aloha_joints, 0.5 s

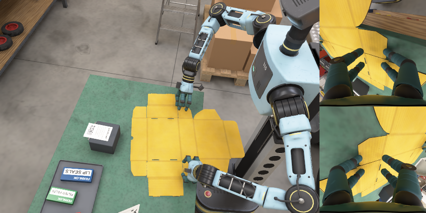R joints 65 54 -104 114 71 -33 -38, 389 -82 35, 13 54 -83, -19 84 51, 42, tips 19 -30 131, 19 28 131, -19 28 131, -19 -28 131. L joints -27 71 -6 117 85 -45 -75, 357 266 34, 22 -51 -83, 3 86 -51, 42, tips 18 30 131, 19 -28 131, -19 -28 131, -19 28 131. Torso joints 799. Base. Camera 511 811 1135, -1 -62 -78, -100 -6 6
[-0.478, 1.233, -0.111, 2.040, 1.482, -0.777, -1.302, 0.37, 0.018, 0.030, 0.131, 0.019, -0.028, 0.131, -0.019, -0.028, 0.131, -0.019, 0.028, 0.131, 1.138, 0.950, -1.817, 1.982, 1.231, -0.575, -0.663, 0.38, 0.019, -0.030, 0.131, 0.019, 0.028, 0.131, -0.019, 0.028, 0.131, -0.019, -0.028, 0.131, 0.799, 0.000, 0.000, 0.000]

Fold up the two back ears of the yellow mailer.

[-0.594, 1.220, 0.064, 2.023, 1.799, -0.819, -1.548, 0.28, 0.019, 0.026, 0.131, 0.019, -0.028, 0.131, -0.019, -0.028, 0.131, -0.019, 0.028, 0.131, 1.144, 1.023, -1.786, 2.000, 1.596, -0.477, -1.010, 0.28, 0.019, -0.027, 0.131, 0.019, 0.028, 0.131, -0.019, 0.028, 0.131, -0.019, -0.028, 0.131, 0.800, 0.000, 0.000, 0.000]
